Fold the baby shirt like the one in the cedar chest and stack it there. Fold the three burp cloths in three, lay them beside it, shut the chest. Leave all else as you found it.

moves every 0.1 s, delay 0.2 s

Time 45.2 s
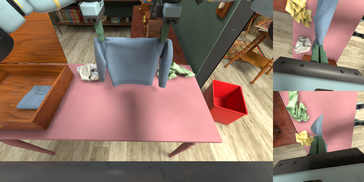C553 R526562362500600500500500400003e569517298 L461562362500600500501500400003e422526298 E500552

hold
R500503509 L500503509
R500506518 L500507517
R500509520 L500509519
R500508517501500500500 L500508517
R500508511 L500508511
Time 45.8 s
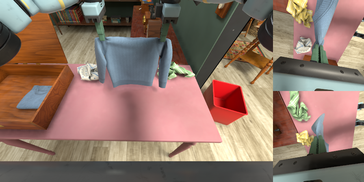C553 R526564365500600500500500400003e564519299 L462564365500600500501500400003e427527300 E500552

R501508506 L500508506
R501508500502500500500 L500508501502500500500
R500508494503500500500 L500508495503500500500
R500508488503500500500 L499508488503500500500e467504498
R500508483502500500500 L499508483503500500500e466501496
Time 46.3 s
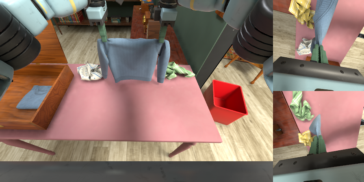C553 R526568370500600501500501400003e560523300 L462568370500600501501501400003e433529300 E500552

R500508479502500500500 L500509479503500500500
R500509478503501500500 L500509478502500499500
R500510479503500500500 L500510479502500499500
R500510479503500500500 L499510480503500500500
R500511481503500500500 L499511481504500500500
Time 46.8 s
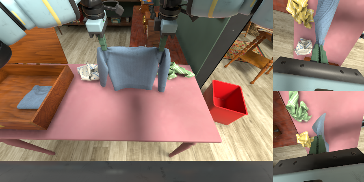C553 R527574360500600508500508400003e578519298 L462574360500600507501507400003e413532297 E500552

R500510482504500500500 L500510483504500500500
R500510483504500500500e516496493 L500510483504500500500
R501511483504500500500e513495493 L500511483504500500500e484503493
R501512483504500500500 L499512483504500500500
R500511483505500500500 L500511484504500500500
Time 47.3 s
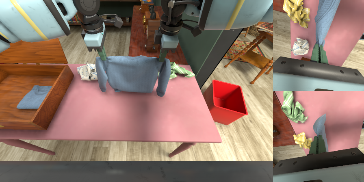C553 R527579350500599515500515401003e588517294 L462579350500599515501515401003e402535294 E500552

R500514483504500500500 L499513483504500500500
R500512483504500500500 L499512483505500500500
R500512483505500500500 L499512483505500500500
R500513483505500500500 L500513483505500500500
R500513484504500500500 L500514484504500500500
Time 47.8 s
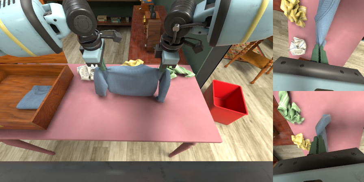C553 R527586341500597523500523403003e593516292 L461586341500597523501523403003e395538290 E500552

R500513484504500500500 L500514484504500500500
R501514484505500500500 L500513484505500500500
R501514484505500500500e502498498 L499513484505500500500e492503495
R500514484505500500500 L499514484505500500500
R500513484505500499500 L500514485505500500500
